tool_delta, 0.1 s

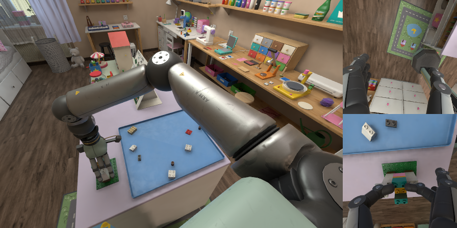R -286 564 304, -1 100 0, 39 0 -92, 19, tips 0 -20 129, 23 82 144, 0 17 130, -23 79 145. L -665 344 -59, 0 100 0, 85 0 52, 126, tips 0 76 145, 23 -74 147, 0 -74 147, -23 -74 147. Base. Head -32 43. Camera 674, 0 69 72, 100 0 0

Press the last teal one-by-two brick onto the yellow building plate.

R500500498500500500502t500500500i500500500m500501500r500500500 L500500500500500500500 B500500500
